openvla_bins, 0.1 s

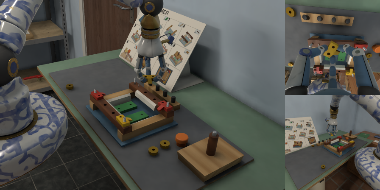R 24 -65 1038, -1 84 55, 12 54 -83, 30, tips 0 -23 147, 20 13 147, -20 12 147. Base. Camera 609, 3 -86 -51

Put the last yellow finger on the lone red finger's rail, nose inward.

122 125 133 127 156 146 27 128 128 128 128 128 128 128 128 128 128 128 128
